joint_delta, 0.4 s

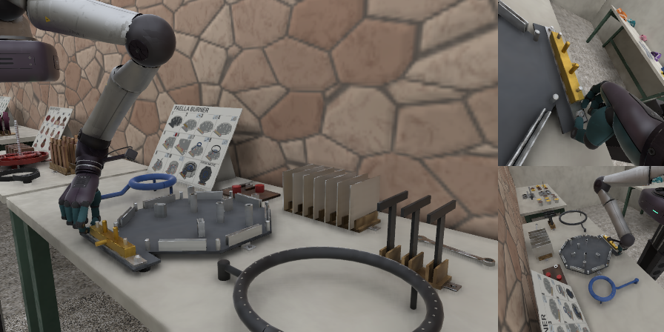R joints 37 109 27 116 61 -79 38, 182 -51 839, 0 0 -100, -46 -89 0, 9, tips 18 30 106, 18 65 108, 6 44 74, -10 40 66, -21 39 60. Torso joints 960. Base. Camera 157 -1024 1189, 41 89 -22, 91 -42 -2

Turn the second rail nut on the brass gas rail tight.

R497501500498501499496493t499505501i500495500m500500500r500500500l500500500 B500500500
